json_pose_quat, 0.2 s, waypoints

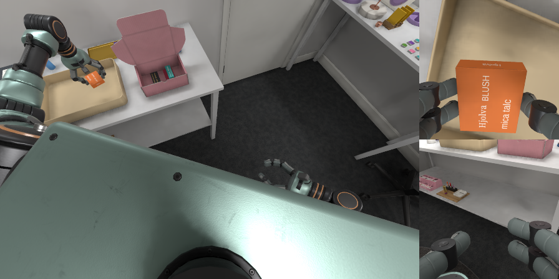R 279 -147 96, 24 90 -35, 97 -26 0, 35, tips 0 -26 146, 12 25 147, -12 25 147. L 453 671 134, 8 13 -99, -85 53 0, 51, tips 0 35 145, 12 -34 147, -12 -33 147. Base. Head 17 68. Camera 106 19 680, 36 11 -92, 29 -96 0
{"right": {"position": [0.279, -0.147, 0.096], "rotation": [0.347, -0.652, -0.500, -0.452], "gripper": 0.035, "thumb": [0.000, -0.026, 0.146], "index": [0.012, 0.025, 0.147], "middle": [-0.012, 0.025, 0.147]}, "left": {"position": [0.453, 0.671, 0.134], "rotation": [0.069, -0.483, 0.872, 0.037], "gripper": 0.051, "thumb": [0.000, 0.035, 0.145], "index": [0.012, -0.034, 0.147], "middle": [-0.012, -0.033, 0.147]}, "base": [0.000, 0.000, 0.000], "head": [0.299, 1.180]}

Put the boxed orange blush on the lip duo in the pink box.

{"right": {"rotation": [0.348, -0.652, -0.499, -0.453], "thumb": [0.000, -0.027, 0.146]}, "left": {"position": [0.478, 0.628, 0.137], "rotation": [0.069, -0.456, 0.887, 0.035], "gripper": 0.037, "thumb": [0.000, 0.025, 0.144], "index": [0.012, -0.026, 0.146], "middle": [-0.012, -0.026, 0.146]}}
